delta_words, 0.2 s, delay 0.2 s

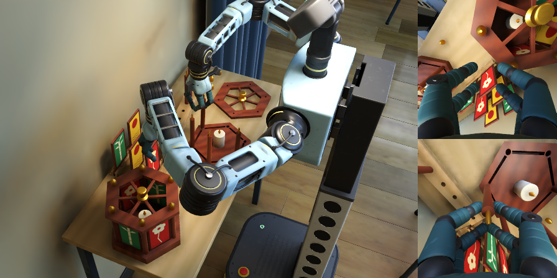R -10 1125 1218, 0 100 0, 65 0 -76, 10, tips 19 -12 131, 19 14 131, -19 6 128, -19 -6 128. L -119 1039 925, 0 100 0, -93 0 -36, 27, tips 18 22 131, 19 -22 131, -19 -22 131, -19 22 131. Base. Camera 1285, 2 73 68, 100 -2 0

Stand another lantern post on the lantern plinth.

R down 10 close 10t500510496i500483493m500492496r500508496 L right 0 open 1t500500500i500500500m500500500r500500500 B500500500
